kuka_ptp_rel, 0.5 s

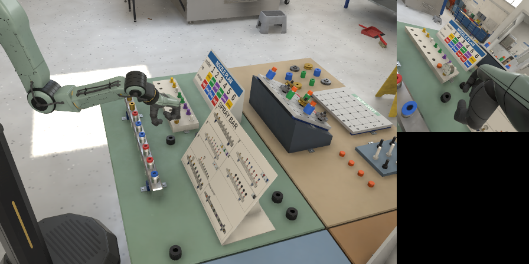R joints 55 5 106 27 -83 -44, 442 -330 135, 2 0 -100, 99 -13 2, 11, tips 22 35 128, 23 78 131, 8 52 90, -13 48 80. Torso joints 823. Base. Camera -339 -1176 977, 60 52 -61, 67 -74 3

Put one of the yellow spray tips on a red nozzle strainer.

PTP_REL {A1 -16.44, A2 0.90, A3 -2.64, A4 -7.95, A5 8.33, A6 13.73}
GRIP(11.9)
